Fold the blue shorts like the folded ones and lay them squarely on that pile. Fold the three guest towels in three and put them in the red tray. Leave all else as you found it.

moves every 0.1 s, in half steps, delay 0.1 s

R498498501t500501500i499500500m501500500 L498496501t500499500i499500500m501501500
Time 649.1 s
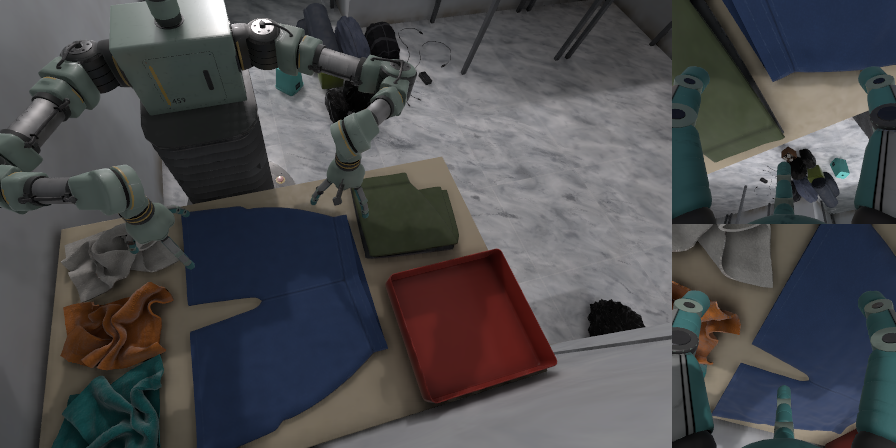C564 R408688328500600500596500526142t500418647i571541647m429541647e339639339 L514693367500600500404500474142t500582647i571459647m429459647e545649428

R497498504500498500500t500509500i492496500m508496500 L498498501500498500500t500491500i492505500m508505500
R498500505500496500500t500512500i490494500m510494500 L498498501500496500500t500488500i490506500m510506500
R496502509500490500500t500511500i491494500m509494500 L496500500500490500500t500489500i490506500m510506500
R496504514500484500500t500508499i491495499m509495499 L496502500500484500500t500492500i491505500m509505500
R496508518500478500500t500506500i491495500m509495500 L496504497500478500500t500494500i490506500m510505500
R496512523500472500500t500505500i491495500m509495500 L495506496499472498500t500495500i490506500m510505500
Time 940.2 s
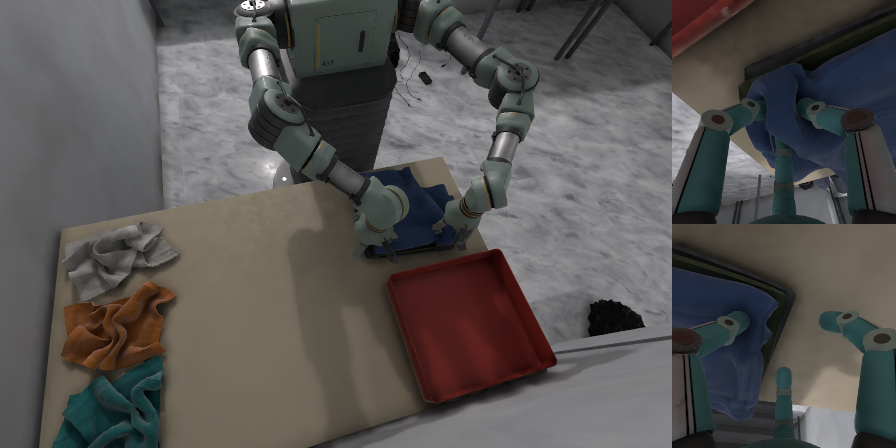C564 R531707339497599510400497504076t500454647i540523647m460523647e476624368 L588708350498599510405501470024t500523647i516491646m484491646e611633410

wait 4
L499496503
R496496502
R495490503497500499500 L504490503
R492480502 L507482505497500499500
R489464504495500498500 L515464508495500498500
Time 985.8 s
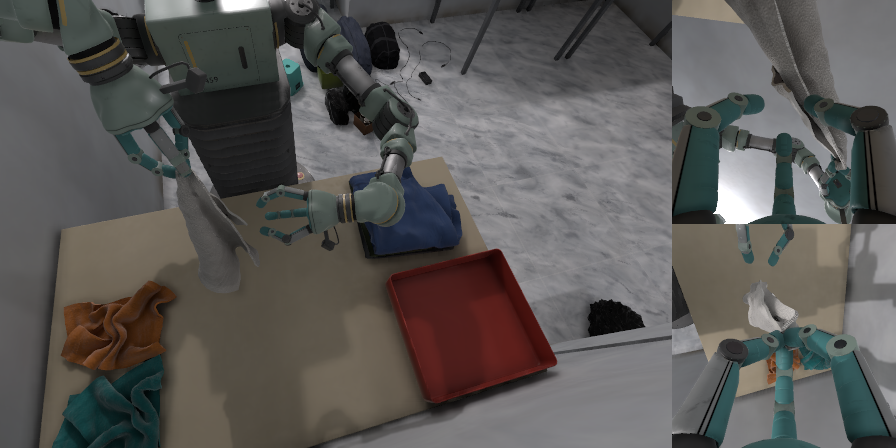C564 R444606325525594476466485407002t500494646i509502643m491506645e370573369 L471653328402518496504500400045t500531647i526485647m474485647e544655399

L494496501500502500500
R499496503499498498500
hold
hold
R499498503500500500500
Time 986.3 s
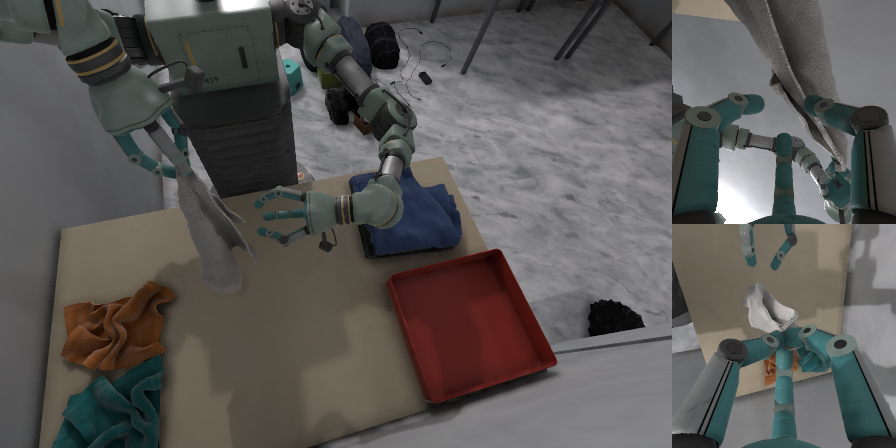C564 R445606325526594476468485406002t500494646i509502643m491506645e369573369 L470653328402517497503500400045t500531647i526485647m474485647e543655398

hold
hold
L500498504
R499498503
hold
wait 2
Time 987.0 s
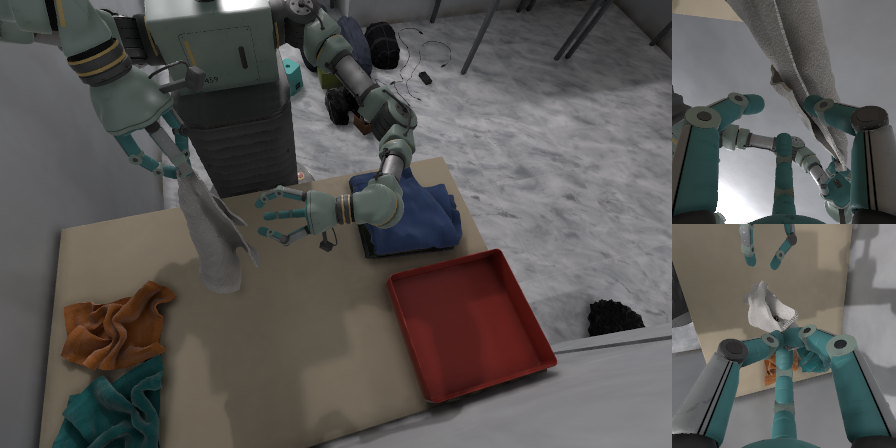C564 R445606325526594477468485406002t500494646i509502643m491506645e369573369 L470653328402517497503500400045t500531647i526485647m474485647e543655398

hold
hold
hold
hold
hold
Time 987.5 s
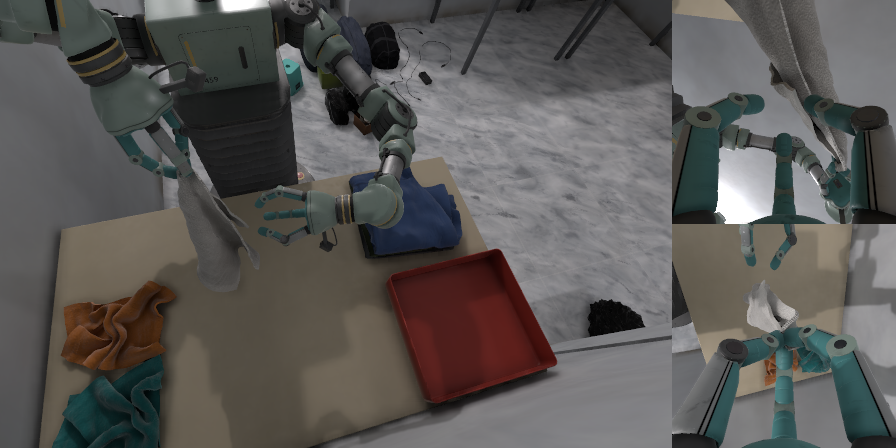C564 R445606325526594477468485406002t500494646i509502643m491506645e369573369 L470653328402517497503500400045t500531647i526485647m474485647e543655398

hold
hold
hold
hold
hold
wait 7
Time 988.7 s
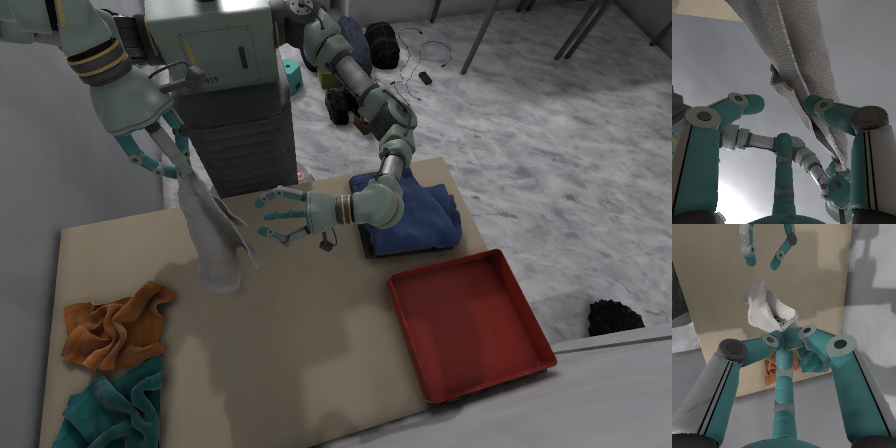C564 R445606325526594477468485406002t500494646i509502643m491506645e369573369 L470653328402517497503500400045t500531647i526485647m474485647e543655398

hold
hold
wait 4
L496498502t500497500i498501500m503501500
L492498502t500495500i495502500m505503500
L486498499t500495500
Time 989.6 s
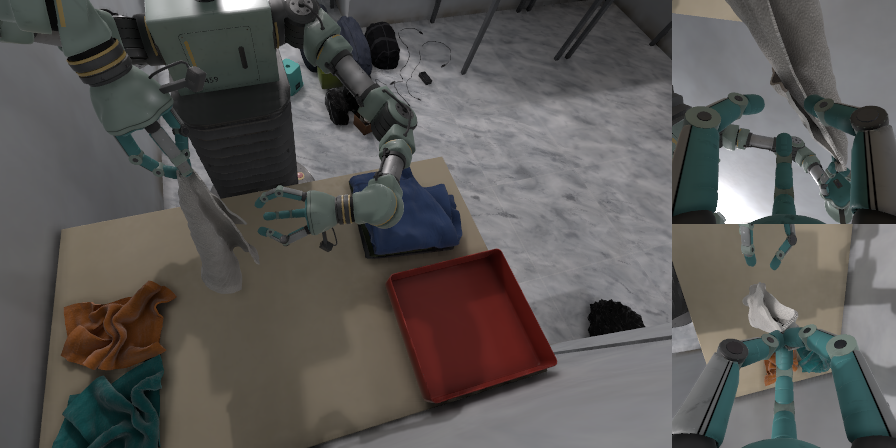C564 R445606325526594477468485406002t500494646i509502643m491506645e369573369 L470653328402517497503500400045t500530647i526485647m474485647e543655398

L479498500t500495500i496502500m505503500
L474500498t500495500i496503500m505503500
L472500499t500497500i498501500m502501500
L472500499t500494498i492505497m508505497
L473498501t500498500i498501500m501501500
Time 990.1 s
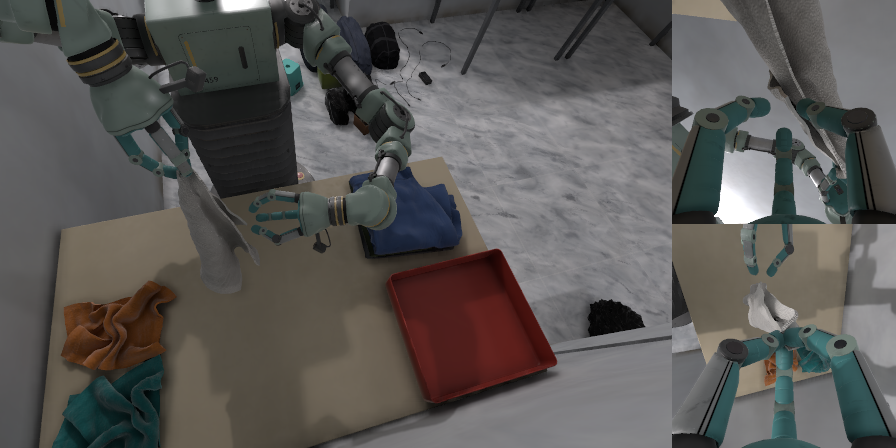C564 R445606325526594477468485406002t500494646i509502643m491506645e369573369 L466654328402517497503500400030t500522647i520488647m481489647e541656397

L472498504t500495498i494503497m506504497
L473498505t500502501i502499501m499499501
L474498507t500501501i501500501m498499501
L474498507t500502501i502499502
L479498507
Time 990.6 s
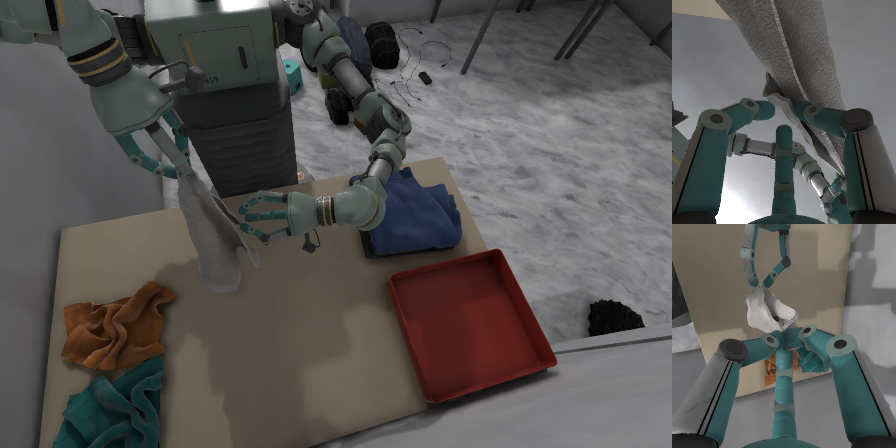C564 R445606325526594477468485406002t500494646i509502643m491506645e369573369 L460654328402517497503500400023t500520646i517490646m484491646e540657396

L485498506
hold
hold
hold
hold
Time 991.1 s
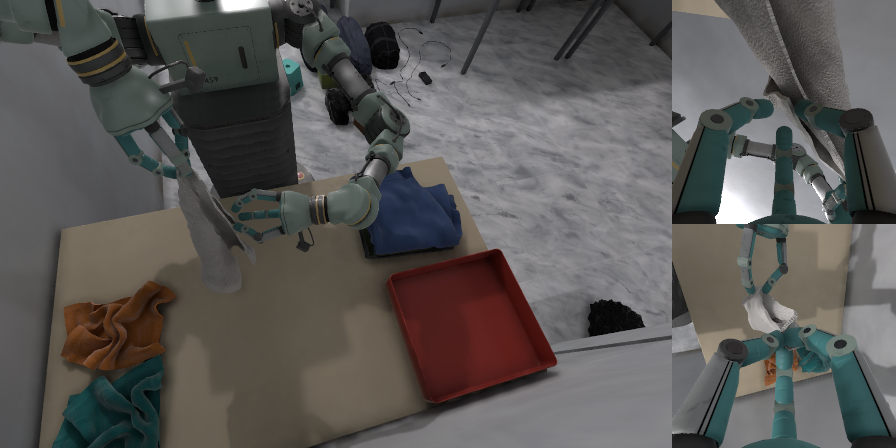C564 R445606325526594477468485406002t500494646i509502643m491506645e369573369 L458654328402517497503500400025t500520646i518490647m482490647e539657395

hold
hold
hold
hold
hold
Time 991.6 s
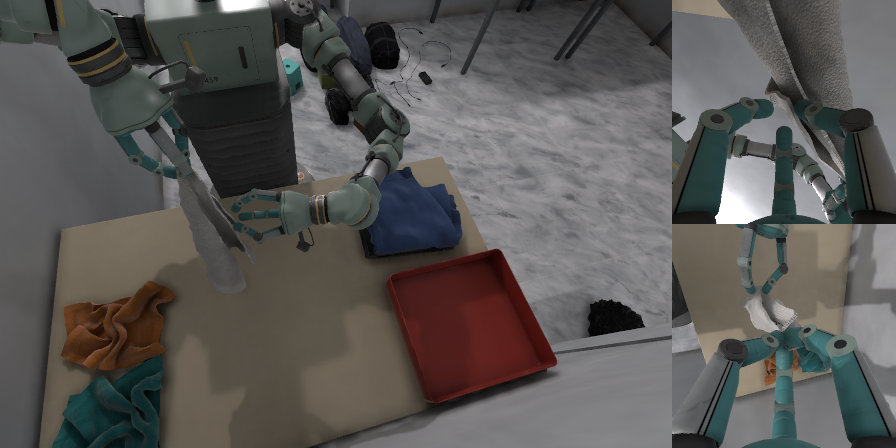C564 R445606325526594477468485406002t500494646i509502643m491506645e369573369 L458654328402517497503500400025t500520646i518490647m482490647e539657395

hold
hold
hold
hold
hold
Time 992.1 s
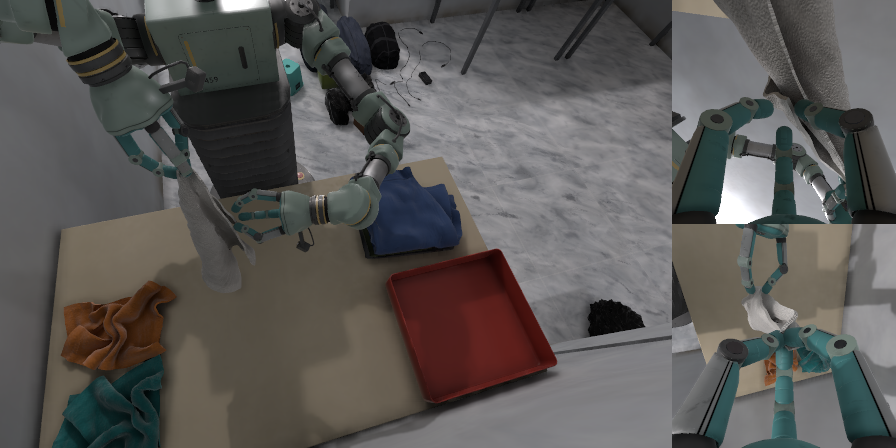C564 R445606325526594477468485406002t500494646i509502643m491506645e369573369 L458654328402517497503500400025t500520646i518490647m482490647e539657395

hold
hold
hold
hold
hold
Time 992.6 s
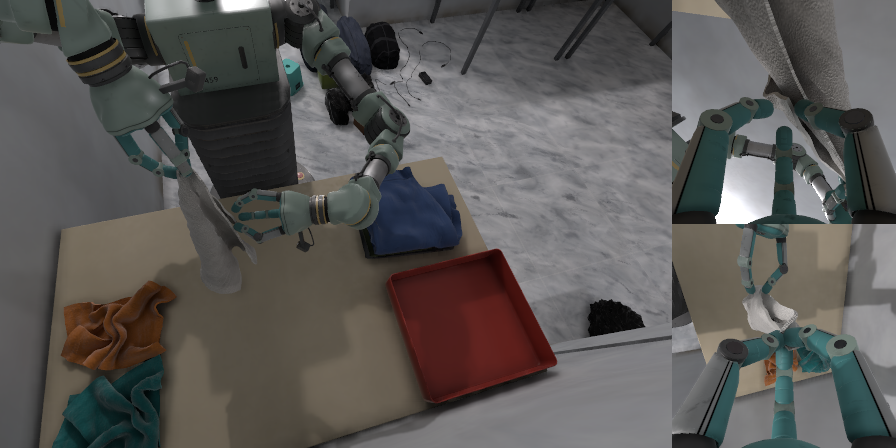C564 R445606325526594477468485406002t500494646i509502643m491506645e369573369 L458654328402517497503500400025t500520646i518490647m482490647e539657395

hold
hold
hold
hold
hold
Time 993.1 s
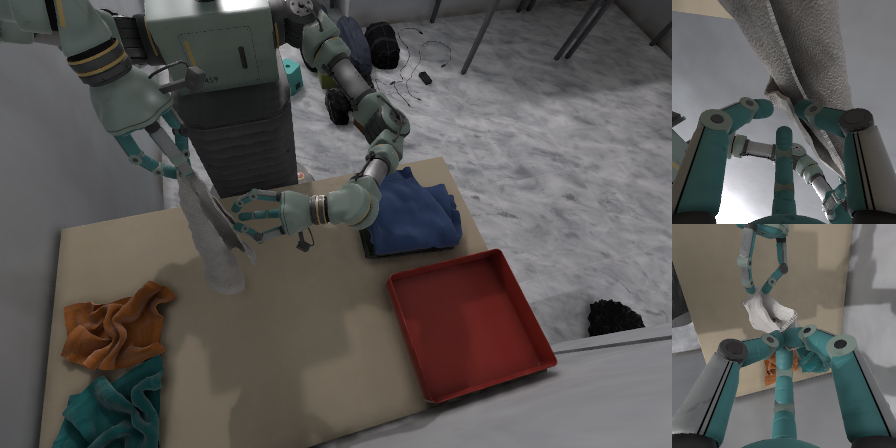C564 R445606325526594477468485406002t500494646i509502643m491506645e369573369 L458654328402517497503500400025t500520646i518490647m482490647e539657395

hold
hold
hold
hold
hold
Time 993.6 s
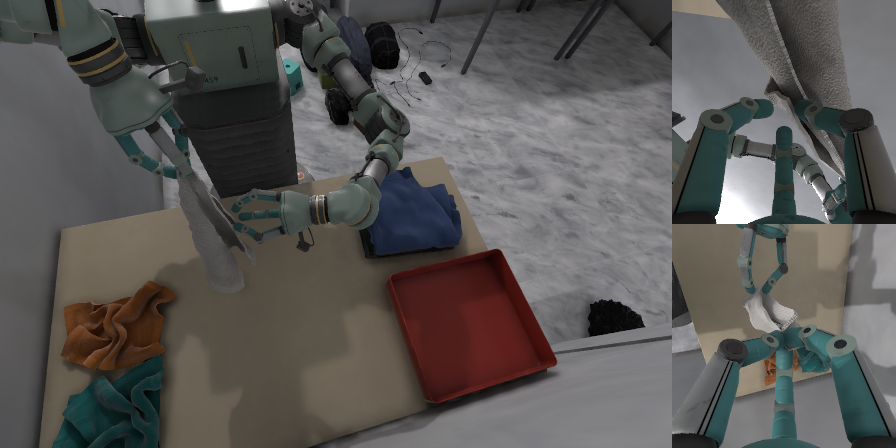C564 R445606325526594477468485406002t500494646i509502643m491506645e369573369 L458654328402517497503500400025t500520646i518490647m482490647e539657395

hold
hold
hold
hold
hold
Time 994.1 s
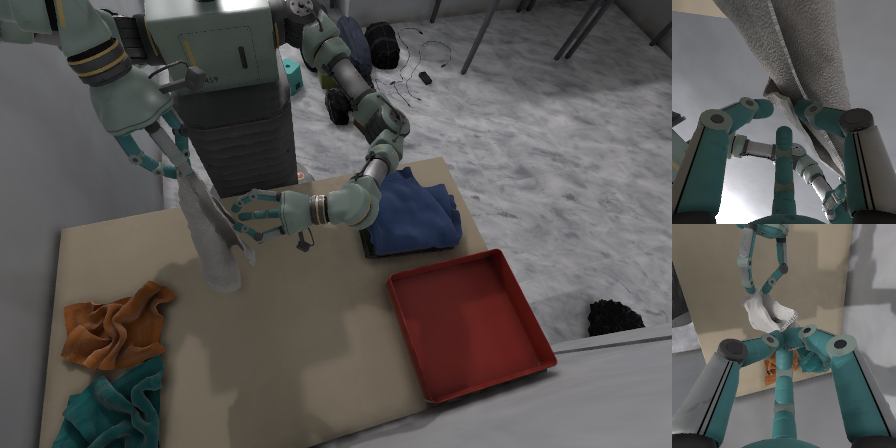C564 R445606325526594477468485406002t500494646i509502643m491506645e369573369 L458654328402517497503500400025t500520646i518490647m482490647e539657395

hold
hold
hold
hold
hold
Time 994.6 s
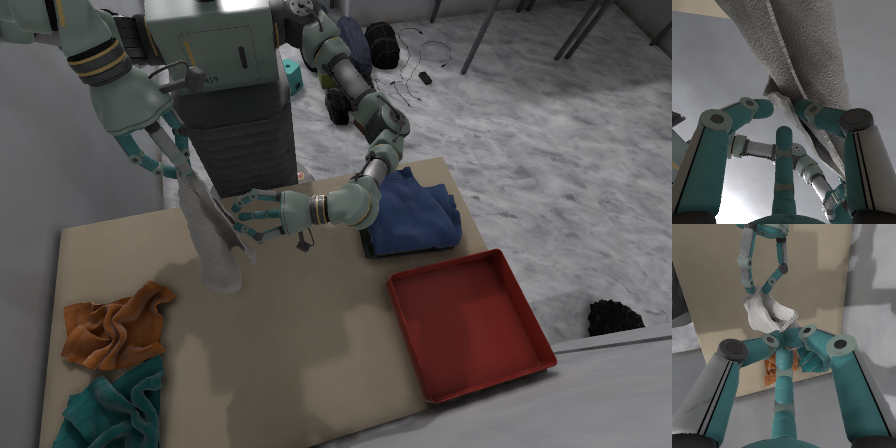C564 R445606325526594477468485406002t500494646i509502643m491506645e369573369 L458654328402517497503500400025t500520646i518490647m482490647e539657395

hold
hold
hold
hold
hold
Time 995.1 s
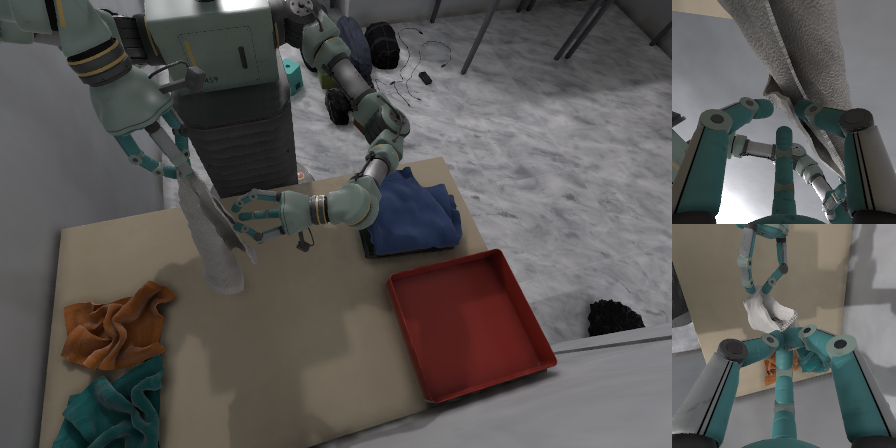C564 R445606325526594477468485406002t500494646i509502643m491506645e369573369 L458654328402517497503500400025t500520646i518490647m482490647e539657395

hold
hold
hold
hold
hold
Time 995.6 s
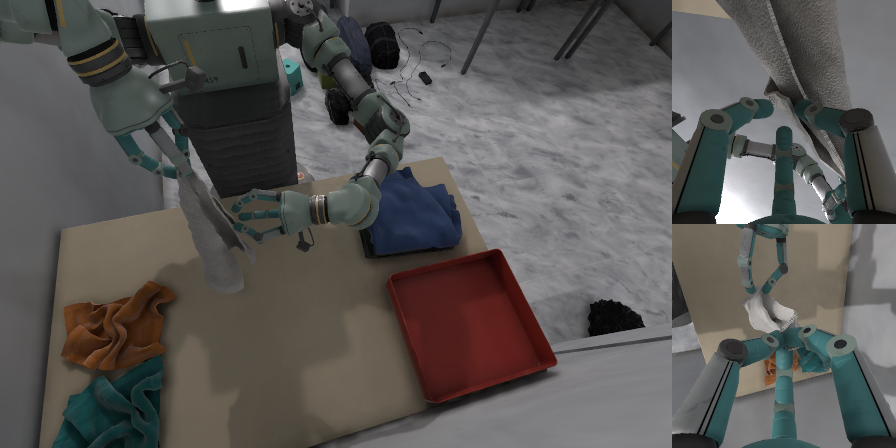C564 R445606325526594477468485406002t500494646i509502643m491506645e369573369 L458654328402517497503500400025t500520646i518490647m482490647e539657395

hold
hold
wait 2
L497500506t500495500i495503500m505502500
L494504510
L487506514t500495500i495503500m505503500
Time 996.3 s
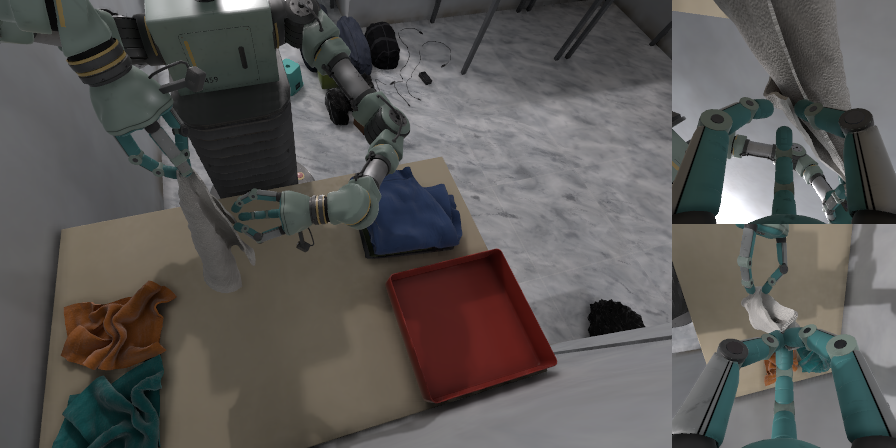C564 R445606325526594477468485406002t500494646i509502643m491506645e369573369 L458654328402517497503500400024t500520646i517490647m483490647e539657396

L482504512t500495500i495503500m505503500
L475502509t500495500i495503500m505503500
L475502504t500495500i495503500m505503500
L481500503t500495500i495503500m505503500
Lt500495500i495503500m505503500
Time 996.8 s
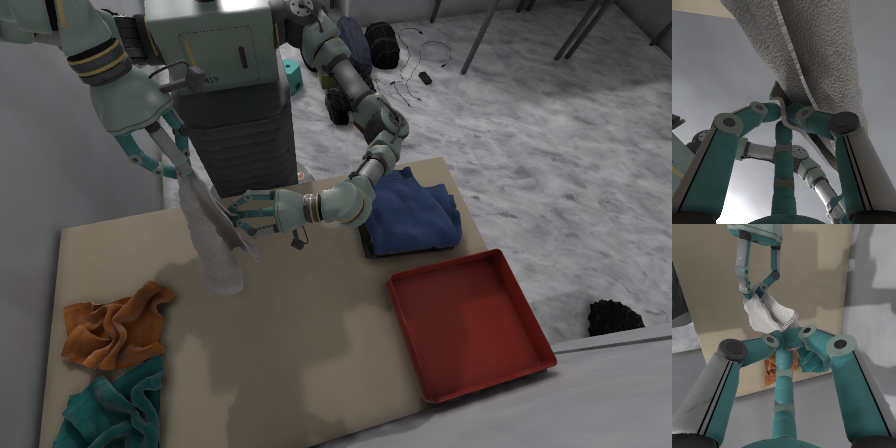C564 R445606325526594476468485406002t500494646i509502643m491506645e369573369 L454655330402517497503500400007t500512647i510494647m490494647e539659396

Lt500494499i494504499m506504499
L499498503t500493499i493504499m507504499
Lt500497498i492505498m508505498
Lt500487493i484510490m516510490
Lt500476486i472517478m528517478
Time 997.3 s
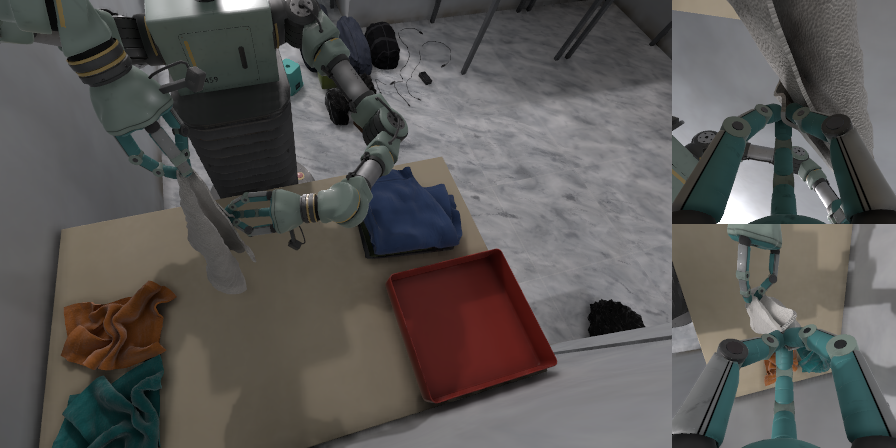C564 R445606325526594477468485406002t500494646i509502643m491506645e369573369 L453656330402517497503500400003t500511649i507495649m492495650e538659395

Lt500468479i466521466m536521466
Li468521468
Lt500470480
hold
hold
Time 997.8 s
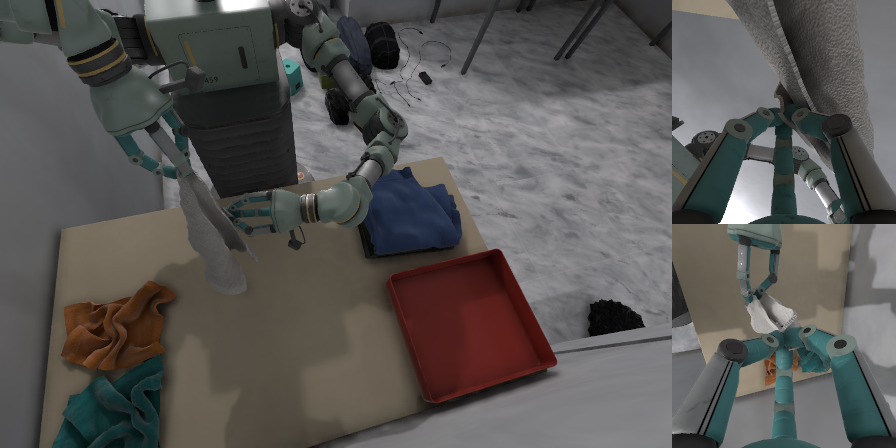C564 R445606325526594477468485406002t500494646i509502643m491506645e369573369 L453656330402517497503500400000t500509648i503495648m493496649e538659395

hold
hold
hold
hold
hold
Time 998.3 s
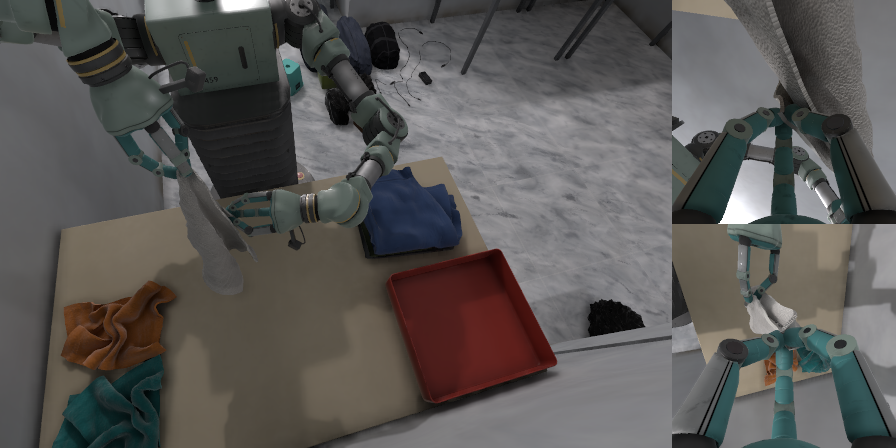C564 R445606325526594477468485406002t500494646i509502643m491506645e369573369 L453656330402517497503500400000t500509648i503495648m493496649e538659395

hold
hold
hold
hold
hold
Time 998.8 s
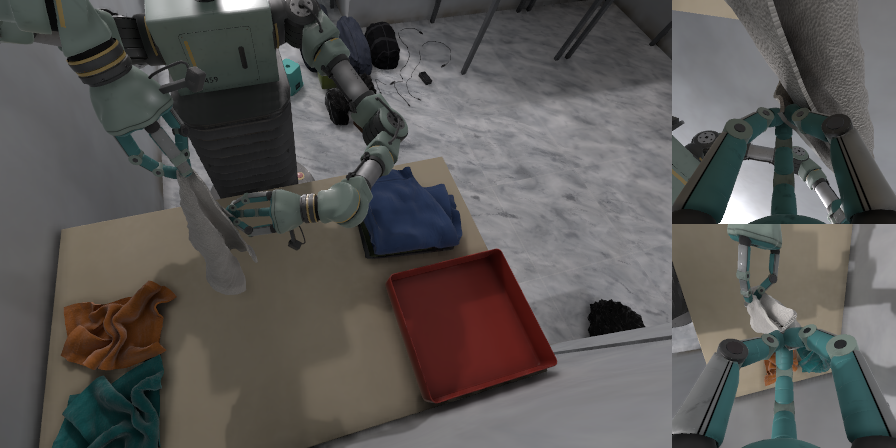C564 R445606325526594477468485406002t500494646i509502643m491506645e369573369 L453656330402517497503500400000t500509648i503495648m493496649e538659395

hold
hold
hold
R499498503500502500500 L501496502
R499498503500506500500 L504496503499498498500
R499498503499514498500 L507494505495496496500
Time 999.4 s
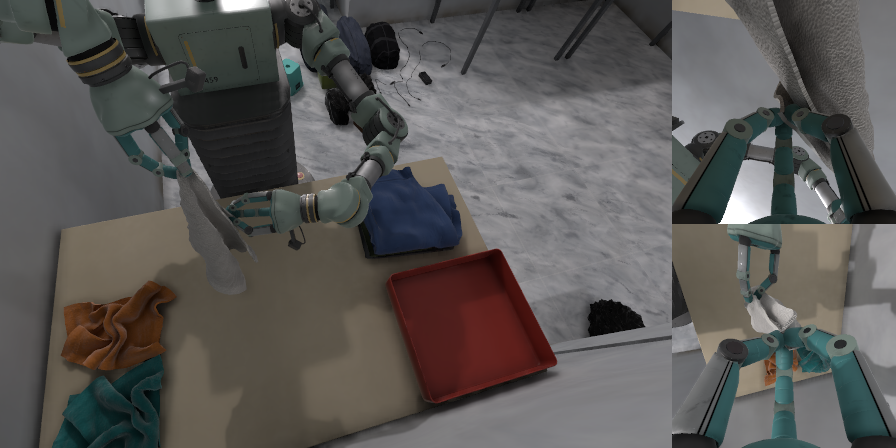C564 R445606325526594477468485406002t500494646i509502643m491506645e369573369 L453656330402517497503500400000t500509648i503495648m493496649e538659395

R497496504498522496500 L512492505494494494500
R497496504498530496500 L517488507491492491500
R496496502498536496500 L521486505490490490500
R498498501499540494500 L523484505489488488500
R498500501499542494500 L523484505489488488500
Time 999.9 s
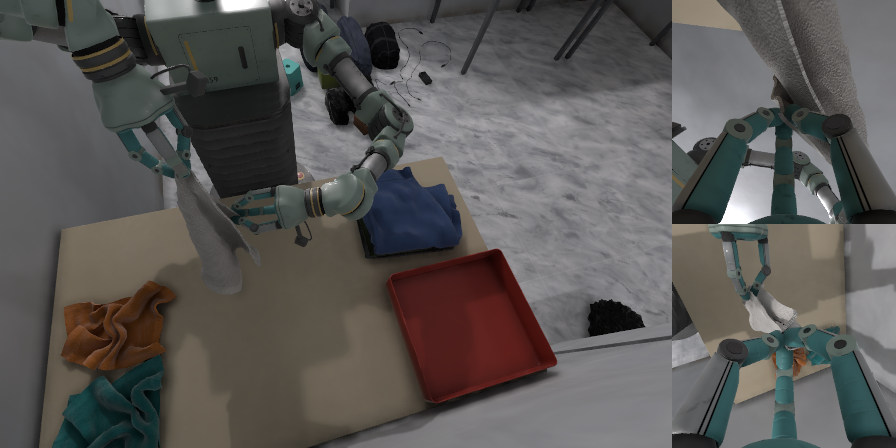C564 R444606324523593471452485414002t500494646i509502643m491506645e370572370 L456654330403522491508495400000t500509648i503495648m493496649e542657398

R497500499499542494500 L524486507489486488500
R497498499497542495500 L522484506489488488500
R497498499497544495500 L522484506488488486500
R498498501497544495500 L522482506488488486500
R498498501499542494500 L522484506491488487500
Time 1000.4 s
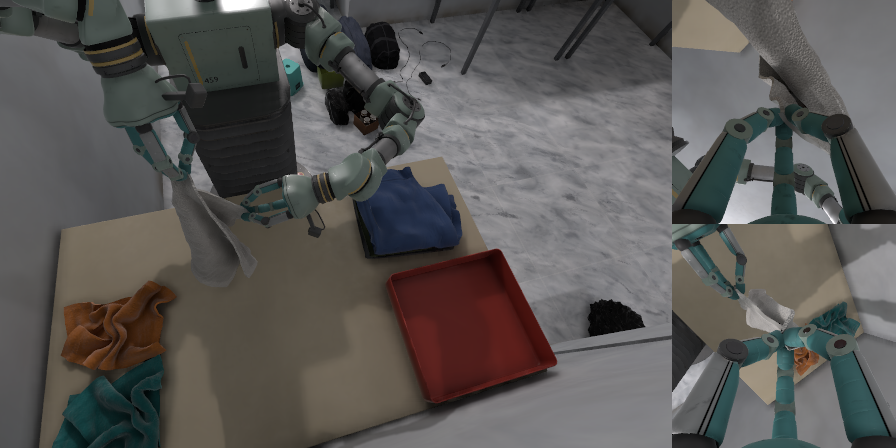C564 R444606324516592464426487434002t500495646i509502643m491507645e371570372 L462652331407530480516485403000t500509648i503495648m493496649e548653403

R497498499500540491500 L523482504491488487500
R497498499500536487500 L520480503493490483500
R497498499500534484500 L520480503494492481500
R495498498499532482500 L518478504497492477500
R495498498499532482500 L518480504497492477500
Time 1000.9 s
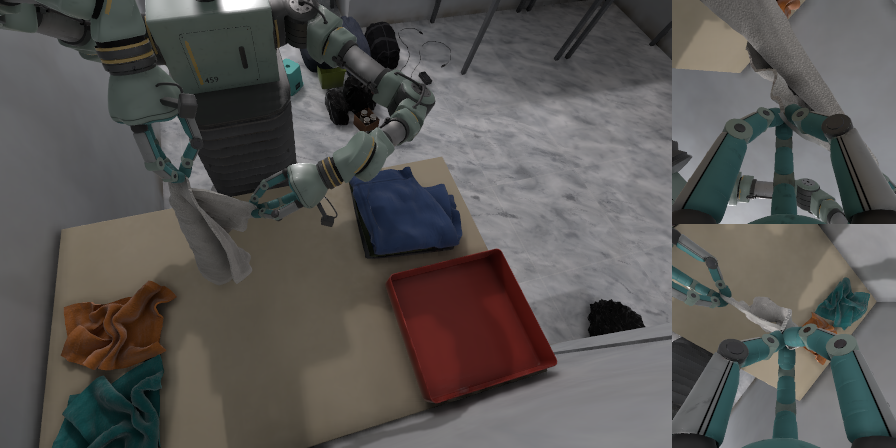C564 R444607323512591460410493457002t500495646i510502643m492508645e373569372 L467649331412537470522477405000t500509648i503495648m493496649e553646406

R495500498498532480500 L518476504497492477500
R497500499498532480500 L518478504497492479500
R497500499499532482500 L519476506497492479500
R497498499499530482500 L518478504497492479500
R496498497499530482500 L518476504497492477500
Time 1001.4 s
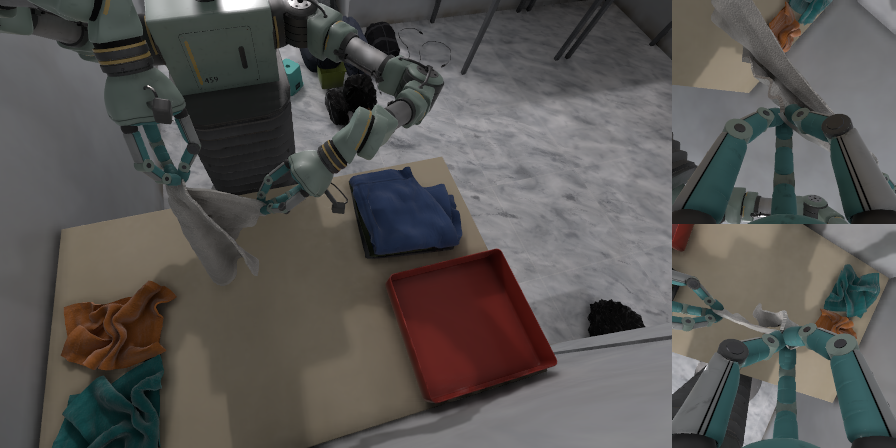C564 R444607322514588456402507484002t500495646i510502643m493509645e370570372 L472645331423552464523470407000t500509648i503495648m493496649e555635408

R496498497498532480500e496504497 L518476504497492477500
R496500497498532480500 L515474503497492479500
R497500499499532482500 L515476503497492479500
R497500499501532481500 L515474503497492479500
R497500499499530482500 L514476504497494479500
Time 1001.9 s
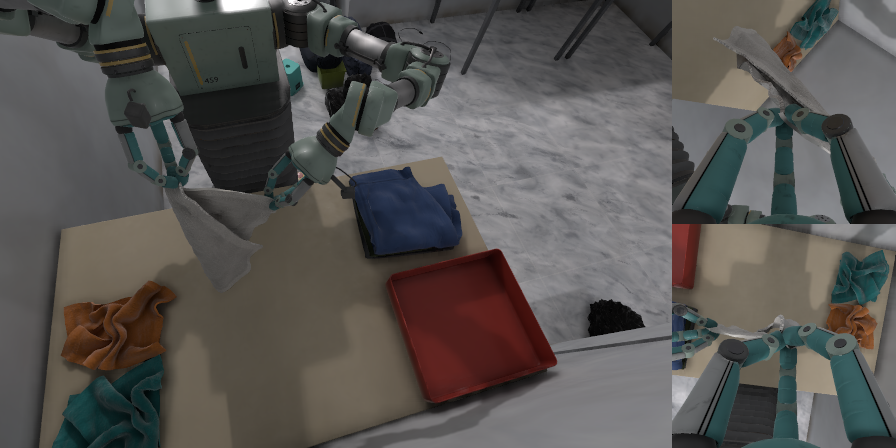C564 R444607321515586451403522507002t500495646i510501643m493509645e369571371 L477640331435563458524464410000t500509648i503495648m493496649e555625409

R497498499500520487500 L509482504497496486500
R498498501499510494500
hold
hold
hold
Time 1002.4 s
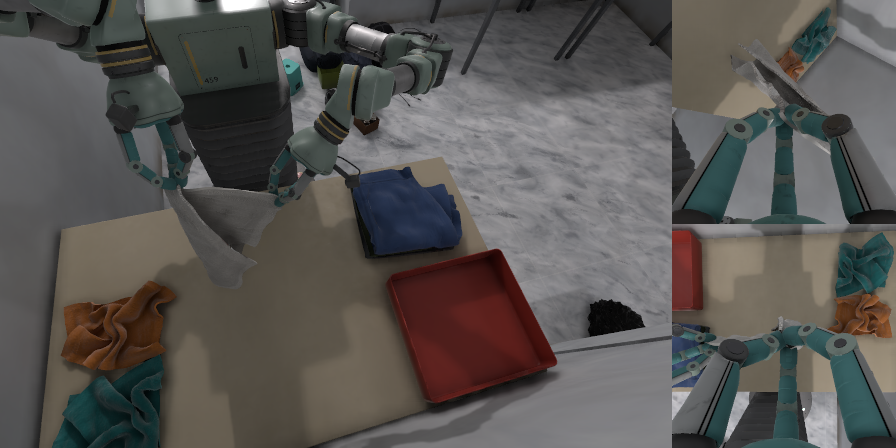C564 R444608320516585449407530521002t500495646i511501643m494509645e368571371 L479637331443568455523460411000t500509648i503495647m493496649e555620410

hold
hold
R496498502499512494500 L504490503500496491500
R497498499500522487500 L508482502499494485500
R497498499499530482500 L511474503497492479500
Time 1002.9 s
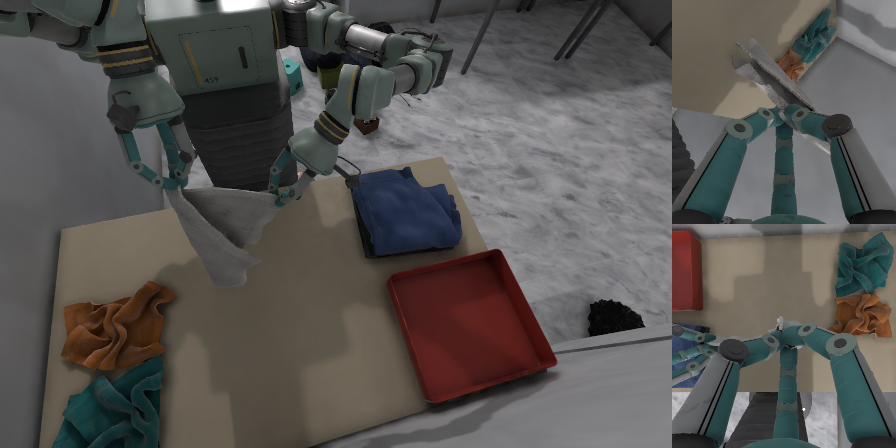C564 R444608320515584449407530522002t500495646i511501643m494509645e368571371 L479637331443569455523460411000t500509648i503495647m493496649e555619410

R497500499501530481500 L511474503497492479500
R497500499501528481500 L513472502496490480500
R497500499500526479500 L512474500494490481500
R499500498498526480500 L510474501494488481500
R498500501498524480500 L510474501494488481500
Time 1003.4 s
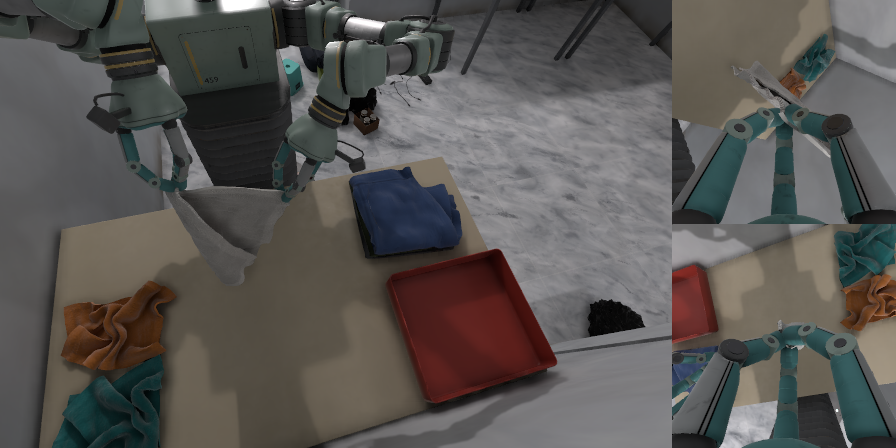C564 R444608319516582446420543542002t500495646i511501643m494510644e367572370 L483632331458575449522454414000t500509648i503495647m493496649e552610410

R498500501500524479500 L509474504494488481500
R497500499499524478500 L511474503493488483500
R499502498500524479500 L509474504493488483500
R500502500500524479500 L510472501495486482500
R500500500500524479500 L510472501494486481500
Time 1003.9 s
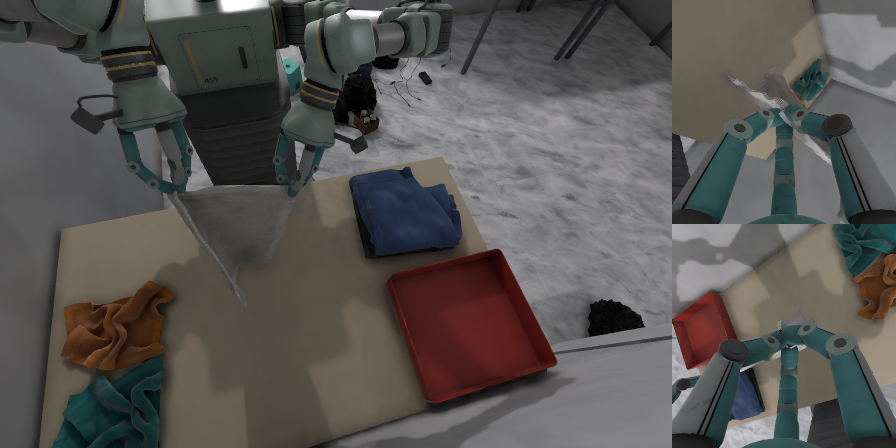C564 R444609319518579442437555555002t500495646i511501643m495510644e365574369 L486627331473577442523447418000t500509648i503495647m493497649e550602412

R498500501499524478500 L510472501494486481500
R497500499500524479500 L508472502494488481500
R499502498500524479500 L508472502495488482500
R500502500500524479500 L508470502493488483500
R500504500498524480500 L508470502492488481500
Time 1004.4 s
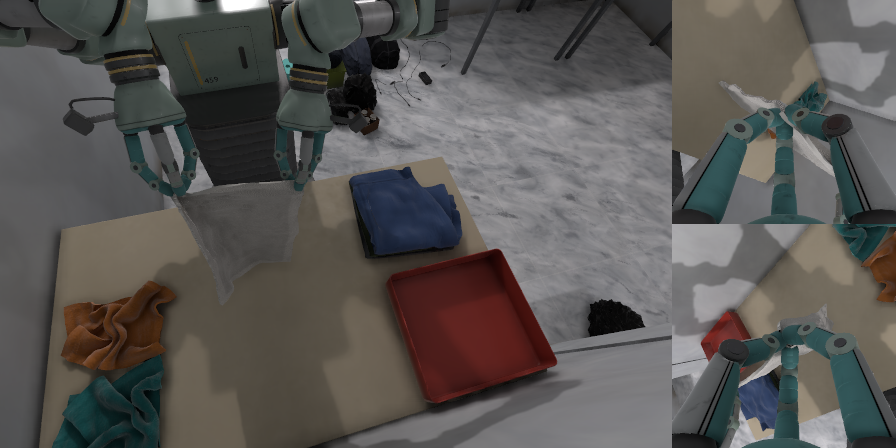C564 R444609318519576438458563565002t500496646i511500643m495510644e364575368 L489621331491577437523440423000t500509648i503495647m493497649e545593412

R500502500498524480500 L508472502494488481500
R500502500500524479500 L505470502494488481500
R500502500500524479500 L507472501495486482500
R500502500500524479500m523479478 L505472502493488483500
R500502500499520482500 L505476502494490485500
